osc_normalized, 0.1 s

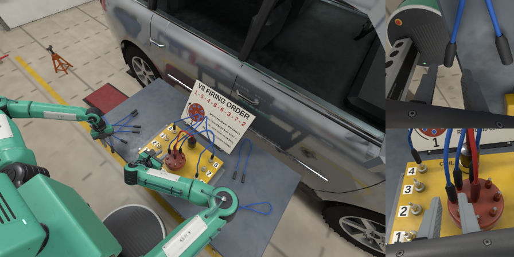R 509 33 194, 81 9 -57, 11 -99 0, 22. L 374 364 62, -16 -32 -93, 89 -45 0, 32. Base. Camera 305 -279 1023, 43 30 -85, 64 -76 6

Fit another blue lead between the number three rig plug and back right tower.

[0.000, 0.000, 0.000, 0.000, 0.000, 0.000, 0.59, 0.000, 0.000, 0.000, 0.000, 0.000, 0.000, 0.41, 0.000, 0.000, 0.000]
